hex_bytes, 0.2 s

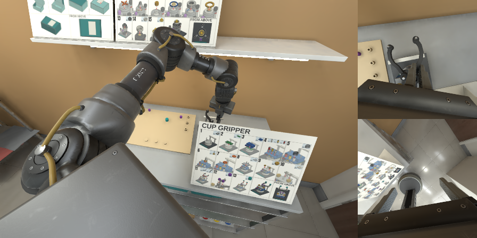R 538 263 66, 0 100 0, 72 0 -69, 110. L 229 493 540, 18 94 28, 84 0 -54, 9. Base. Head 44 44. Camera 638, 0 70 72, 100 0 0

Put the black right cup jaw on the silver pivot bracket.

8008008008008008000008038018057E07E882BFFF800800800800800
